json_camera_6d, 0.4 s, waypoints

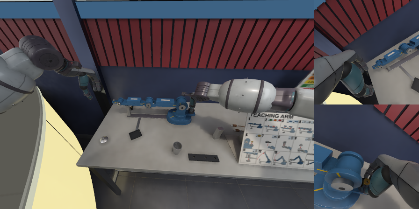R 261 23 790, 0 76 65, 31 -62 72, 24, tips 20 36 153, 30 81 154, 5 80 154. L -349 -70 576, 1 77 63, -5 63 -77, 59, tips 22 -18 153, 30 -97 155, 6 -97 155. Base. Head 3 39. Camera 1483, 0 -78 -63
{"right": {"position": [0.261, 0.023, 0.790], "rotation": [-0.951, -0.203, 0.235, 0.311, -0.620, 0.720], "gripper": 0.024, "thumb": [0.020, 0.036, 0.153], "index": [0.030, 0.081, 0.154], "middle": [0.005, 0.080, 0.154]}, "left": {"position": [-0.349, -0.070, 0.576], "rotation": [0.999, 0.027, -0.044, -0.051, 0.633, -0.773], "gripper": 0.059, "thumb": [0.022, -0.018, 0.153], "index": [0.030, -0.097, 0.155], "middle": [0.006, -0.097, 0.155]}, "base": [0.000, 0.000, 0.000], "head": [0.053, 0.681]}

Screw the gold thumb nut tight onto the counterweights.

{"right": {"position": [0.263, 0.024, 0.790], "rotation": [-0.986, 0.105, -0.128, -0.165, -0.641, 0.749], "gripper": 0.024, "thumb": [0.021, 0.037, 0.152], "index": [0.030, 0.081, 0.154], "middle": [0.005, 0.081, 0.154]}, "left": {"position": [-0.349, -0.069, 0.576], "rotation": [0.999, 0.028, -0.043, -0.051, 0.631, -0.774], "gripper": 0.059, "thumb": [0.022, -0.018, 0.153], "index": [0.029, -0.097, 0.155], "middle": [0.006, -0.097, 0.154]}, "base": [0.000, 0.000, 0.000], "head": [0.053, 0.681]}
